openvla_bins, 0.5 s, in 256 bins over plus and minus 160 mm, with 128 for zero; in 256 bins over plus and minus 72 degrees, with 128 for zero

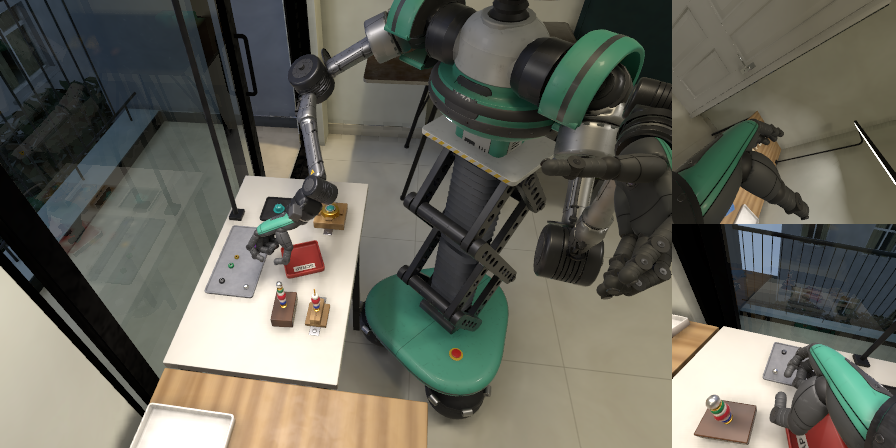R -158 94 1064, -10 94 33, -96 -18 22, 13, tips 18 27 107, 18 66 108, 6 43 75, -10 40 66, -21 39 59. L 228 -4 405, -93 25 -26, -34 -85 40, 96, tips 15 12 123, 21 -106 124, 4 -106 125, -13 -107 122, -28 -104 102. Camera 912, -4 -69 -72

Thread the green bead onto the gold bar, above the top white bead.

60 114 186 126 115 114 34 128 128 128 128 128 128 128 128 128 128 128 128 128 128 128 128 128 128 128 128 128 255 128 128 128 128 128 128 128 128 128 128 128 128 128 128 128
